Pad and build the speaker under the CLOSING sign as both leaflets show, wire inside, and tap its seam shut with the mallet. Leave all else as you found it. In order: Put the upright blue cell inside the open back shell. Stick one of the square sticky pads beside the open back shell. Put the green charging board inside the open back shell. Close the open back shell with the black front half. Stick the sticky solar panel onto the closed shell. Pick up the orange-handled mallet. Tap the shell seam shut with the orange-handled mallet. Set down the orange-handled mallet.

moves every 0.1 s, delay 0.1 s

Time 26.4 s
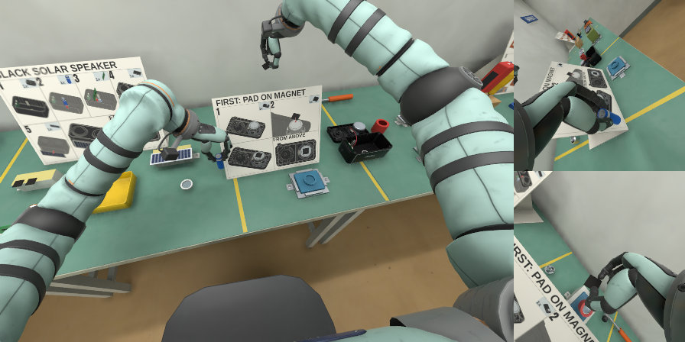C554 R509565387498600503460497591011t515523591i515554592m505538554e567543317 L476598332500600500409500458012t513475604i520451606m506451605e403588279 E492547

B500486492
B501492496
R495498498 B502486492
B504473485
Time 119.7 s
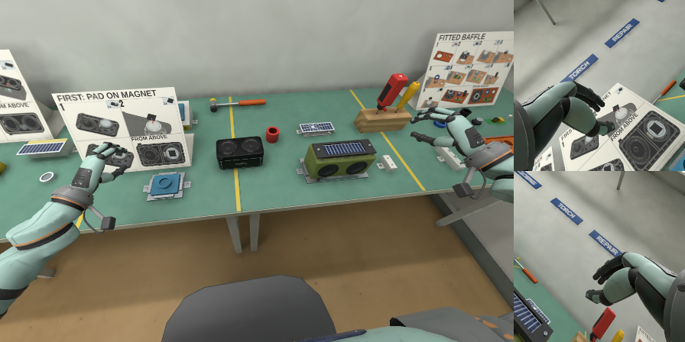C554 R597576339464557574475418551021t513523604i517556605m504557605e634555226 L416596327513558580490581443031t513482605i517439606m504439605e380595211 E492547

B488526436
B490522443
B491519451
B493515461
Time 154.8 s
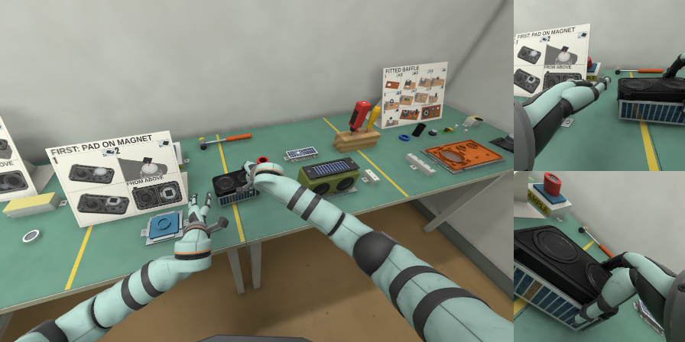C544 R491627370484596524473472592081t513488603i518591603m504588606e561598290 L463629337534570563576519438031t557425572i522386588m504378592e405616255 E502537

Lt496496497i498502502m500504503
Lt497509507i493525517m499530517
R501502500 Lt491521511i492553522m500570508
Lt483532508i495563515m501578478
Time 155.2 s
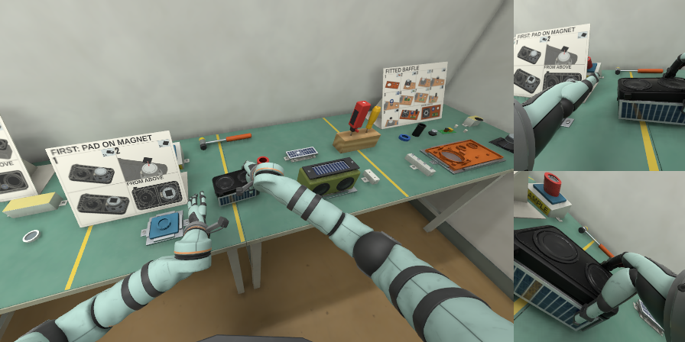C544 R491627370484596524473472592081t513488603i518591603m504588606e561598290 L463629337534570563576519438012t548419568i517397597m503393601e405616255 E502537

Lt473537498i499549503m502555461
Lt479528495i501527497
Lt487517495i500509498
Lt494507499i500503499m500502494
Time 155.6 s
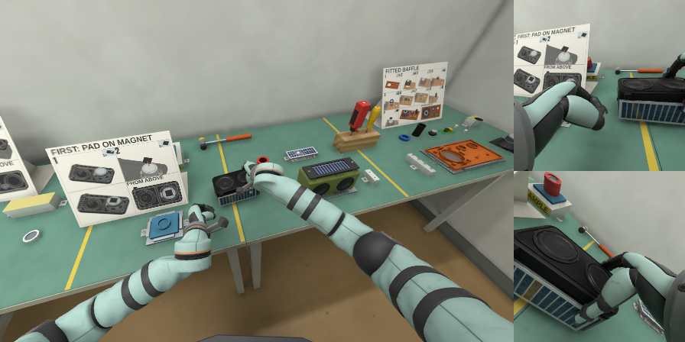C544 R491627370484596524473472592081t513488603i518591603m504588606e561598290 L463629337534570563576519438000t523457570i514455606m505462568e405616255 E502537

Lt496504498i500501500m500501496
Rt498512502i499487504m500490501 Li500502500m500500497
Li500502500
R501499500500500500500 Li500503499
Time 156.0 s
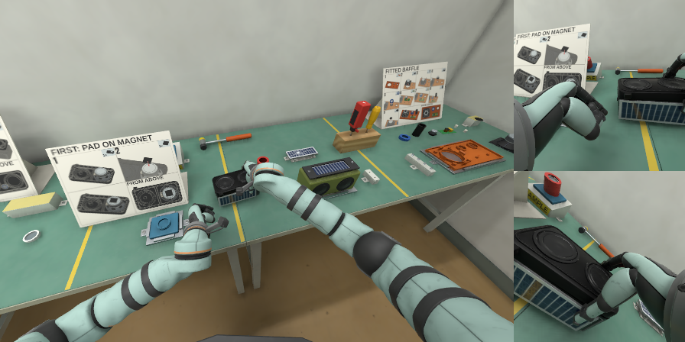C544 R491627370484596524473472592081t513488602i518591604m504588606e561598290 L463629337534570563576519438000t518463568i514457606m505463563e405616255 E502537

hold
Rm500490500
R500499499
R501498499
R501498499
hold
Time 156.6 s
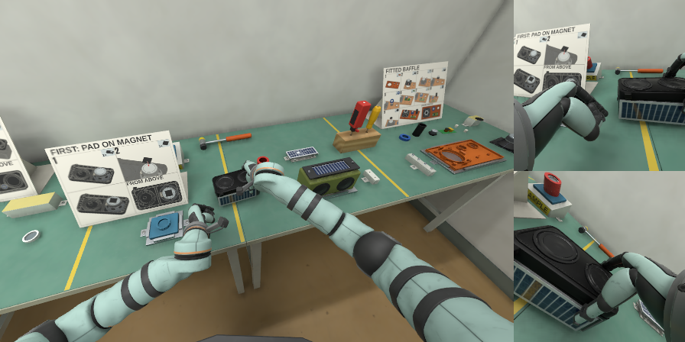C544 R491627370484596524473472592081t513488602i518590604m504588606e561598290 L463629337534570563576519438000t517463567i514460605m505463563e405616255 E502537

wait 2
Rt499506501i500493502m500495500 L501499500501501500500
Rt500501500i500499500m500499500 L501500501503501500500
Rt500499500i500501500m500501500 L500501502505501499500
Rt500499500i500502499m500502499 L500502503507502499500e497500496
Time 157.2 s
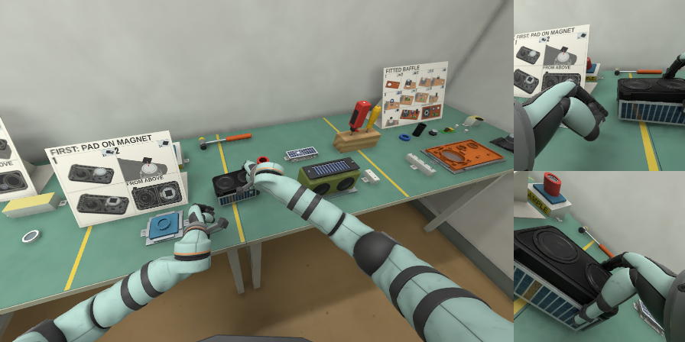C544 R491627370484596524473472592081t513487602i518591603m504588606e561598289 L463629338534569564576520438000t517463567i514459605m505463563e405616254 E502537

R501500499t500499500i500503499m500503499 L500502503507502499500
R501502499t500499500i500504498m500503498 L500502503507502499500e499501496
Rt500494497i500508494m500508495 L500502503507502499500
R500499499499500499500t500494496i500509493 L500502503507502499500e500502495
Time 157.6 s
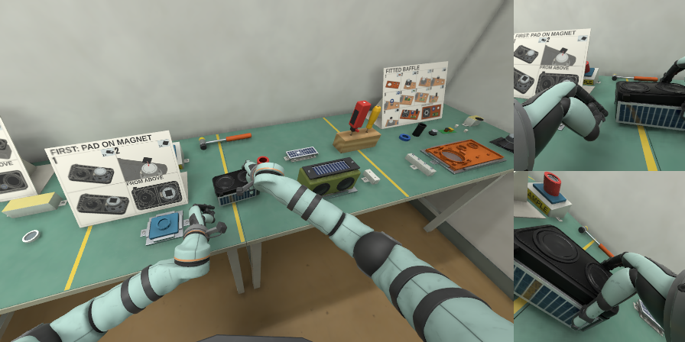C544 R491627370484596524473472592081t513484601i518593603m504591605e561598289 L463630340537561570574525438000t517463567i514459605m505463563e403616253 E502537

R499496499496499497500t499497497i500506495m500504498 L500502504507502500500
R499494499493497495500t499501500i500500499 L500502503507502500500e502502496
R498494500491497494500i500496503 L500501503507502499500
R498493500490497493500t500502501 L500501503507502499500e503503496
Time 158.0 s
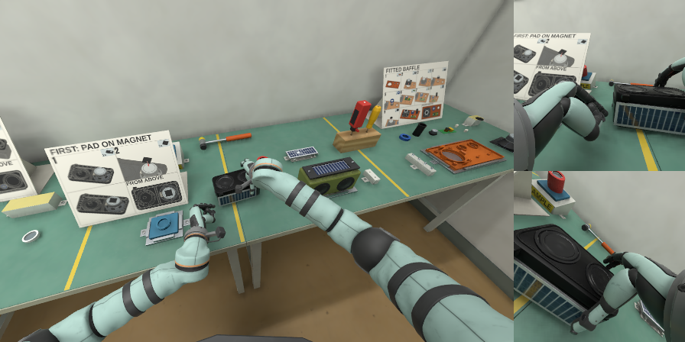C544 R491627369488598518470479593081t513480598i518600597m504598601e560595291 L463631342540554574572531439000t517463567i514459605m505463563e403616250 E502537

R498493500490497493500 L500502502506502499500
R498494499491497493500t500502500i500498501m500497502 L501501502505502499500e504503496
R499494499494497495500t500503501i500495503m500494503 L501500501
R500494498497498498500m500494503 L500499500502500500500e505504496
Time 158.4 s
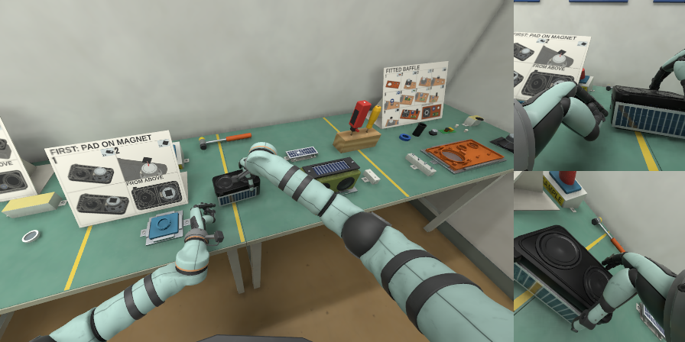C544 R490625369498600503465496593081t513482599i518596600m504597602e554588296 L463632343543546578571536439000t517463567i514459605m505463563e404618248 E502537

R500496498t500503502i500495503m500494502
Ri500494503m500495502
Rt500503502m500495501
Rt500504502i500495502m500495500
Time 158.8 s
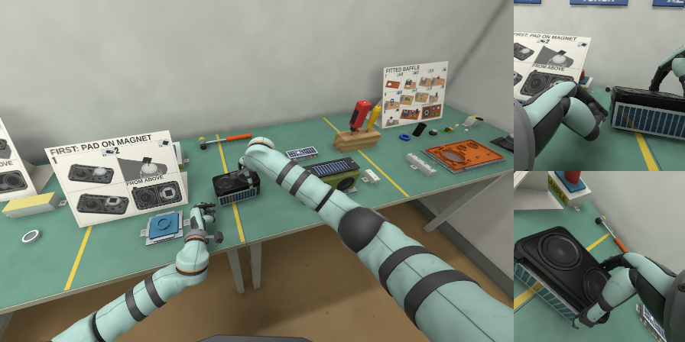C544 R490624369500600500463500593081t512485601i518591604m504589605e552586296 L463632344543545578571537440000t517463567i514459605m505463563e405619247 E502537

Rt500505502i500501500m500496500
Rt500505502i500501500m500501500
Rt500501500i500499500m500499500
Rt501516503i500488503m500493500 L501499499
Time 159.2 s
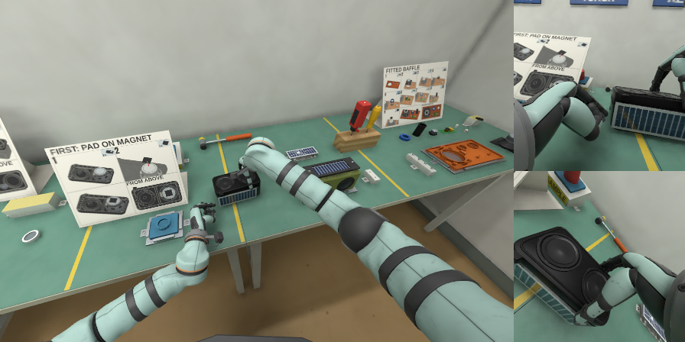C544 R490624369500600500463500593081t512489603i518589604m504586605e553586296 L463632344543545578571537440000t517463567i514459605m505463563e405619247 E502537

Rt501534503i499477504m500487500
Rt502546500i499469503m500483500
Rt502545499
Rt502549499i499467500m500480499
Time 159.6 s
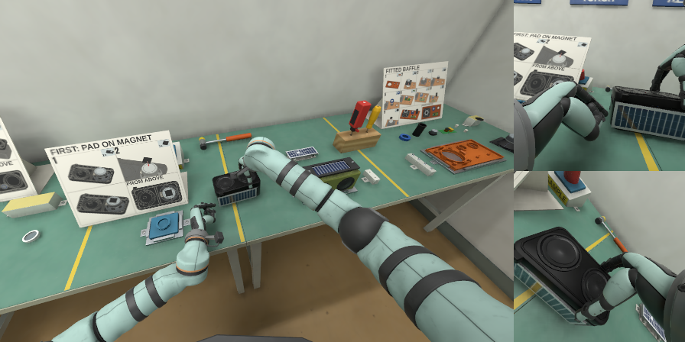C544 R490624369500600500463500593081t512492604i518585605m504584605e552586297 L463633344543545578571537440000t517463567i514459605m505463563e405619247 E502537

hold
Rt502549498
hold
R501500499500500500500 L501498500
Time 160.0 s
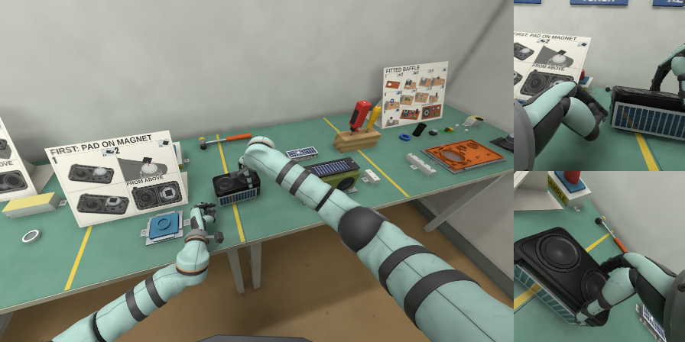C544 R490624369500600500463500593080t512490603i517583606m503583605e552586297 L463633344543545578571537440000t517463567i514459605m505463563e406619247 E502537

L502498501e504502499
L503498502e507504498
L503499503500501500500e506503499
L503499503e506503500
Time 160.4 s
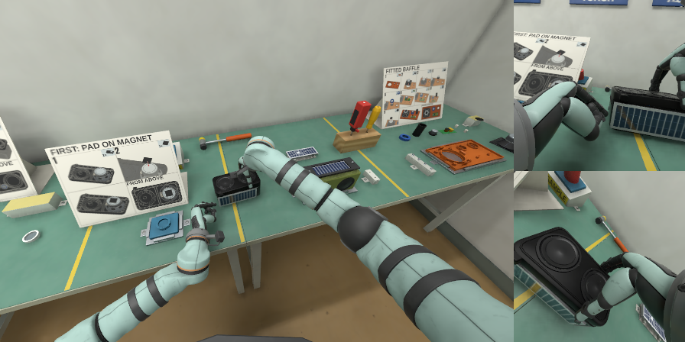C544 R490624369500600499463501593080t512491604i517583606m503583605e552586297 L464633345543545578571537440000t517463567i514459605m505463563e407620246 E502537

Rt502550499i500471500 L503499503e507503499
L503499502e507504499
L504499500e507504498
L503499500e506503498
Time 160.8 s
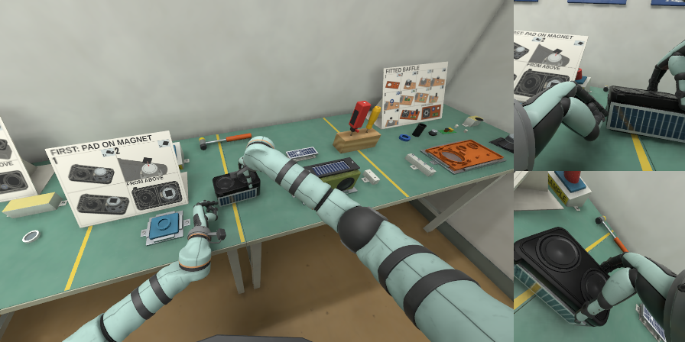C544 R490624369500600499463501593080t512491604i518583606m503583605e552586297 L465633346544545578571537439000t517463567i514459605m505463563e410621246 E502537

L503498500i500499500
hold
L503499500i500498501
L504499501i499497501
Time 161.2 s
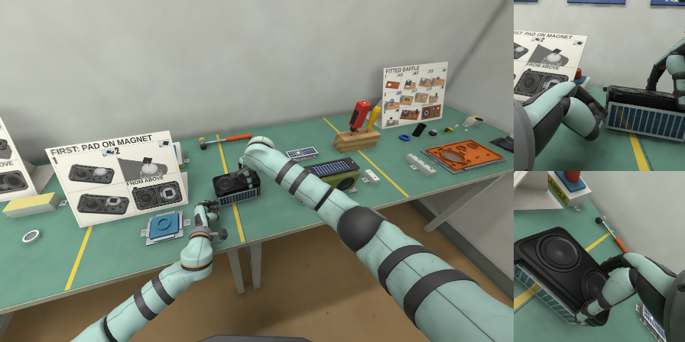C544 R490624369500600499463501593080t512491604i518583606m503583605e552586297 L466633346544545578571537439000t517463567i514459605m505463563e412622245 E502537

L504499501i500499501
L504499501i501503499
L504499501
L504499502i500503499
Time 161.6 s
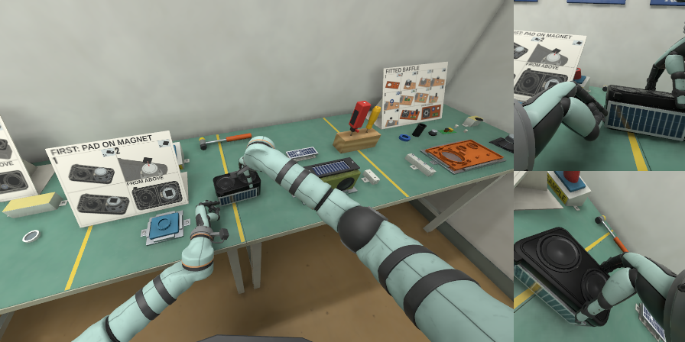C544 R490624370500600499463501593080t511491604i517583605m503583605e552586297 L466633346544545578571537440000t517463567i514458605m505463563e412622245 E502537

L504499501i500503499
L504499501
Rt506550499i499471500 L504499501i500502499
hold
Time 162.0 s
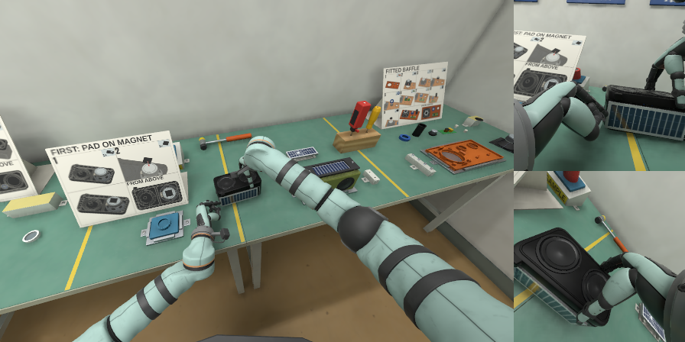C544 R490624370500600500463500593080t509491603i517583605m503583605e552586297 L467633347544545578571537440000t517463567i515460604m505463563e413622246 E502537

Li500501500
hold
hold
Rt508550499
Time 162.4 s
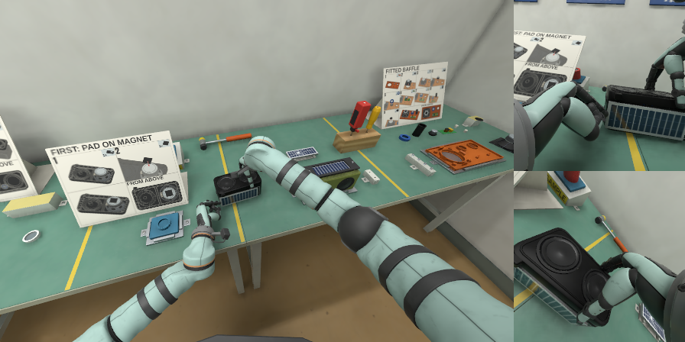C544 R490624370500600500463500593080t509491603i517583605m503584605e552586297 L467633347544545578571537440000t517463567i515460604m505463563e413622246 E502537

L504499501
hold
R498500497 L505499502
hold
R497500497 L505499502
Rt510550499 L506499502i500501500
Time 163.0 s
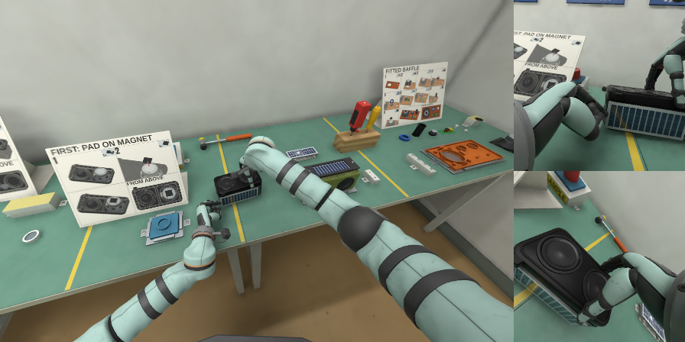C544 R490624370500600500463500593080t509491603i516583605m503584605e552586297 L467633347543545578571537440000t517463567i514460604m505463563e413623246 E502537

R497500496 L506499503
R496500496 L506499503
hold
Li500499500
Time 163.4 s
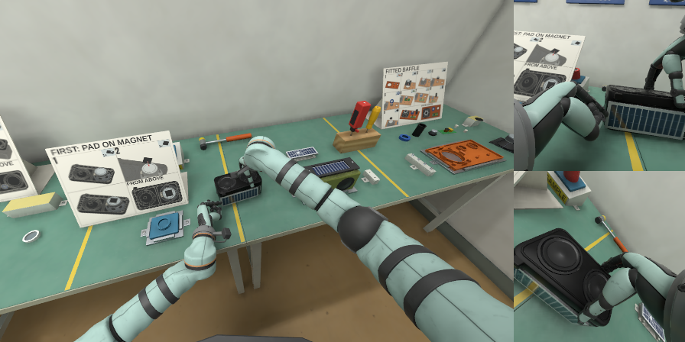C544 R490624370501600500463500593080t508492603i516584605m502584605e552586297 L467633347543545578571537440000t517463567i515461604m505463563e414623246 E502537

Rt513549499m501479499
hold
Li500499500
Li500499500
Rt514549499m501479499 Li500499500
Li500499500
R496500496 L506499503
Rt515549499 L507499503
R495500496 L508499503
R494500495t506549499i501468500m502480499 L508499504
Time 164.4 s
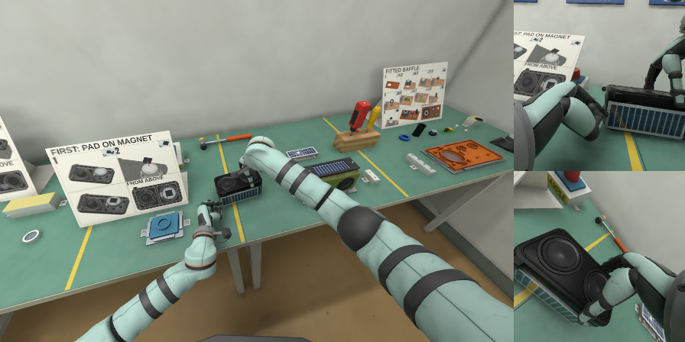C544 R490624370501600500463500593080t508492603i516584605m502584605e552586297 L468633347543545578571537440000t517463567i515461604m505463563e414623246 E502537

L508499504
L508499504i500499500
Li499496501
R495500495 Li499495502
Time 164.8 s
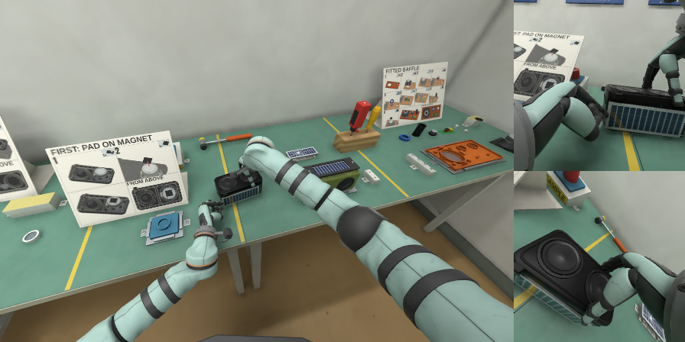C544 R490624370500600500463500593079t502493603i516584605m502586605e552586297 L469633347543545578571537440000t517464568i515463603m505463563e414623246 E502537

hold
Rt511547499 Li499494502
L506499505i499495502
Li499494502
hold
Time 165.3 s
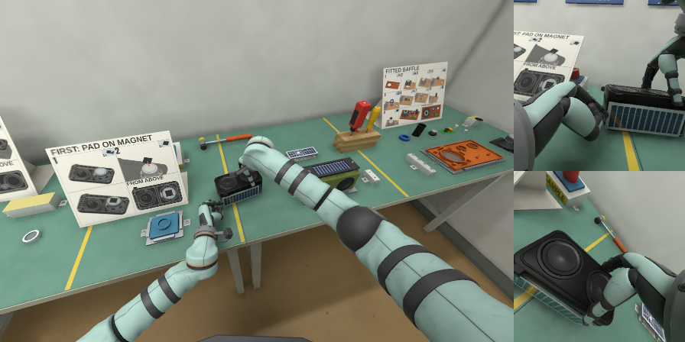C544 R489624370500600500464500593079t501494603i516585605m502586605e552586297 L469633347543545578571537440000t517463567i515463604m505463563e414623246 E502537

L506499504
Li499493502
Li499492502
hold
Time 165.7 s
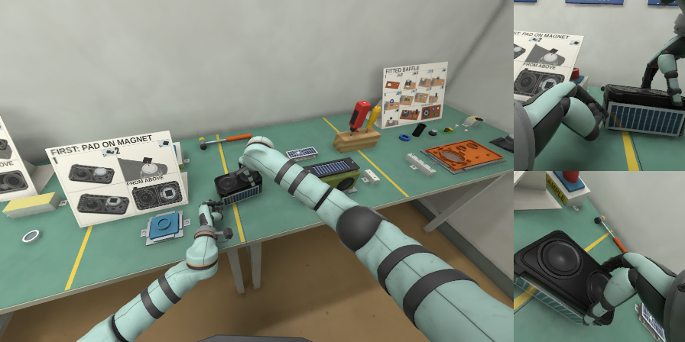C544 R489624370500600500464500593079t501494603i516585605m502587605e552586297 L469633347543545578571537439000t517463567i515463604m505463563e414623246 E502537

Li499493502
Li498490503
Li498489503
Li499491503
Li498490503
hold
Li498489503
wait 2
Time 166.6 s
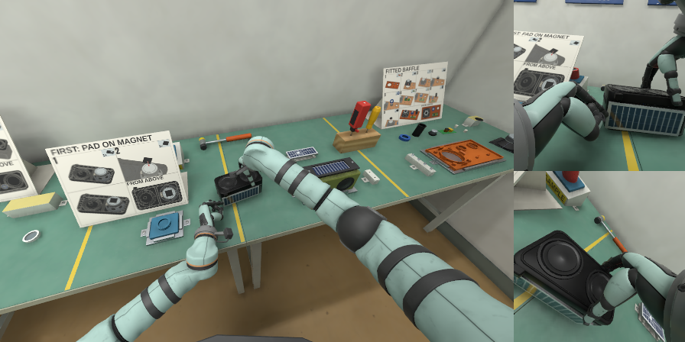C544 R489624370500600500464500593079t501494603i516585605m502587605e551586297 L469633347544545578571537439000t517463567i515461604m505463563e414623246 E502537

hold
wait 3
L504499504
R496500495 L502499504
R497500495 L500499503
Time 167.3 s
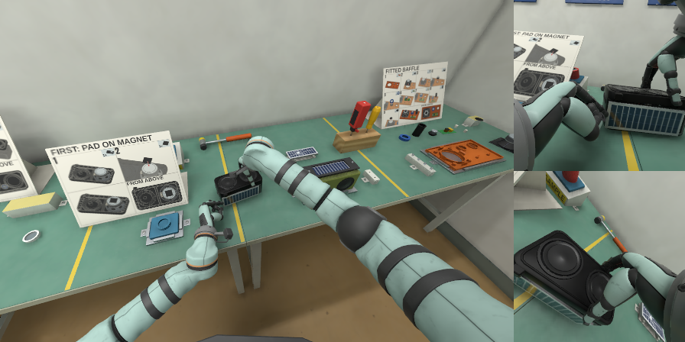C544 R489624370500600500464500593079t501494603i516585605m502587605e551586297 L469633347544545578571537439000t517463567i515461604m505463563e414623246 E502537

R498501496 L499499501
R499500497 L498498499i499491502
R500500497 L497497498i499491502
Rt507547499 L496497497500500499500
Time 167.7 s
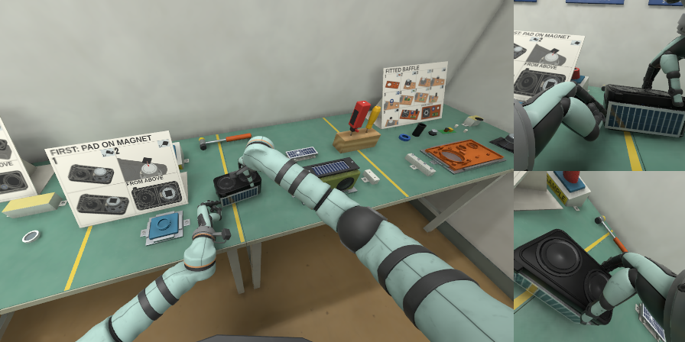C544 R489624369500600500463500593080t505493603i517585605m503586605e551586297 L467633346544545578571537439000t517463567i514455606m505463563e413623245 E502537

R501500498 L496496495500500497500
R502500499 L497495492499500493500i500504499
Rt504548498i499468500m500480499 L497495491499500488500i501507498
L497494491499500486500i501507498e504504484
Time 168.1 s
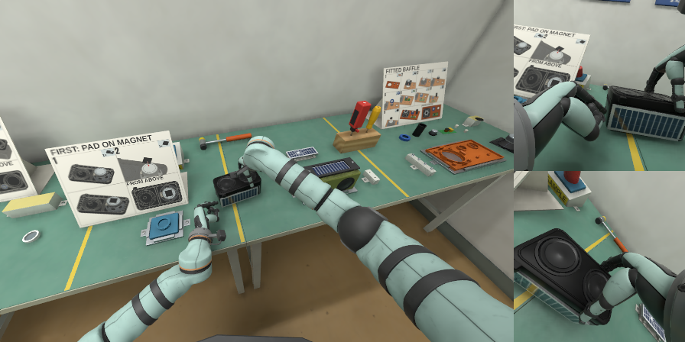C544 R490624369500600500463500593080t506493603i518584605m504585605e552586297 L466632344547542577573530439000t517463567i513454606m505463563e412623242 E502537

L498493490498500486500i501504499e509506480
Rt503548498 L499492490498500486500e511506480
L499493490499500487500e511506480
L499494490499500489500e511505482
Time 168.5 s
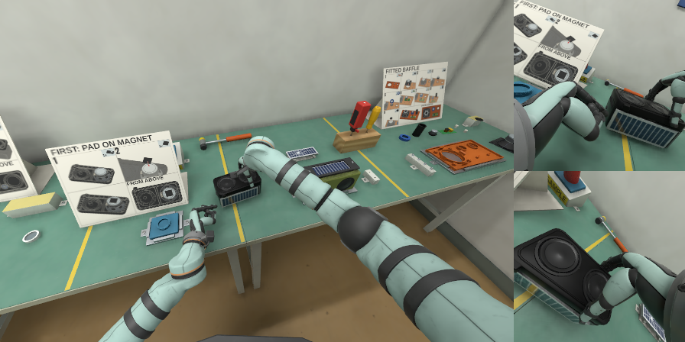C544 R490624369500600500463500593080t506493603i518584605m504585605e552586297 L465629340556533576578512438000t517463567i515460604m505463563e415625234 E502537

Rt502548498 L499494492499500490500e507503487
L500495495500500493500
L500497496500500496500
hold
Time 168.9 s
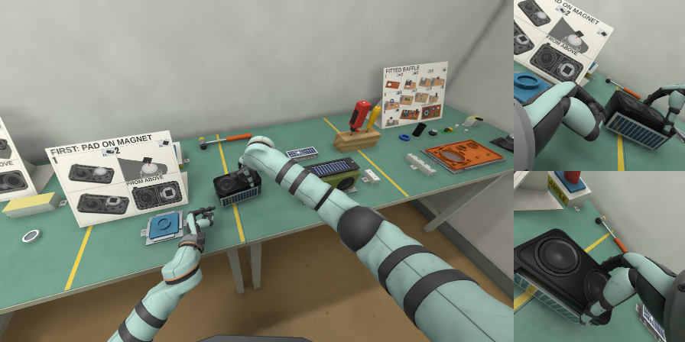C544 R489623369500600500463500593079t505493603i518584605m504585605e552586297 L465627337560526576578501438000t517463567i515460605m505463563e418626228 E502537

hold
hold
Rt502548498m500480499
hold
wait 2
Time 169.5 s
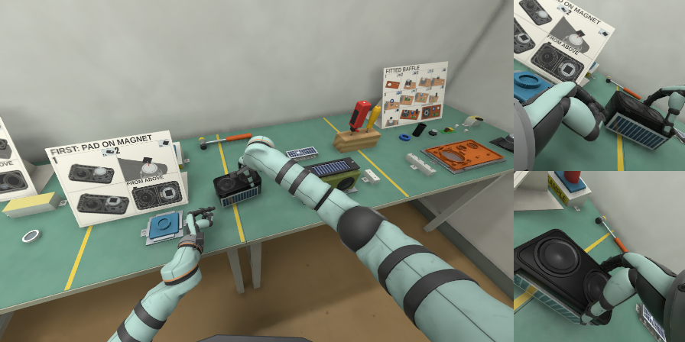C544 R490624369500600499463501593079t504493603i518584605m504585605e552586297 L464627337560526576578500438000t517463567i515460605m505463563e418626227 E502537

R502500499
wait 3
Lt500499503i499496501m500500501
Lt499503519i499482504m500499513
Lt497520534i500467503m499484532
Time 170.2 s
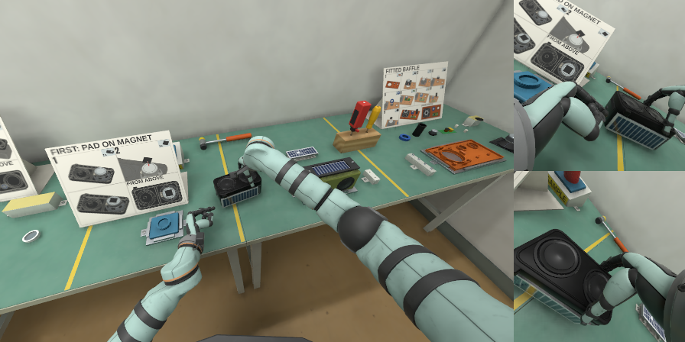C544 R490624369500600499463501593079t504493603i518584605m504585605e552586297 L464627337560526576578500438000t517463569i514459605m505463564e418626227 E502537

Lt496540532i502461500m498463539
Lt497542517i504466496m499455527
Lt498530503m500466511
Lt499515498m500478501
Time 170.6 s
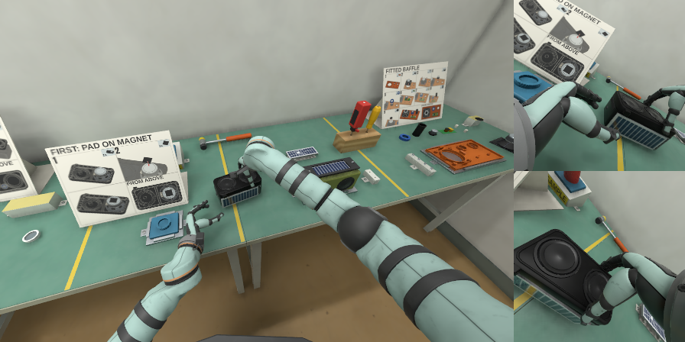C544 R490624369500600499463501593079t504493603i518584605m504585605e552586297 L464627337560526576578500438067t513501605i516419607m503425605e418626227 E502537

hold
Lm500495499
Rt502543500i499472501m500482499 Lt500496501i500499500m500501500
Rt500519503i499488502m500492500 Lt500489501i500505500m500507500
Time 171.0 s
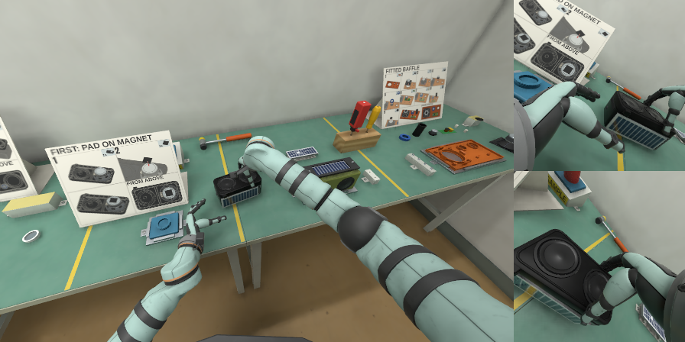C544 R490624369500600499463501593079t504493603i518584605m504585605e552586297 L464627337560526576578500438081t512510603i518414605m503411605e418626227 E502537

Rt500499500i499500500m499500500 Lt500487501i500510500m500512500
Ri500501500m500501500 Lt500488500i500511500m500512500
Rt500499500i500502500m500502500 Lt500489500i500510500m500512500
Ri500502500m500502500 Lt500488500i500511500m500512500
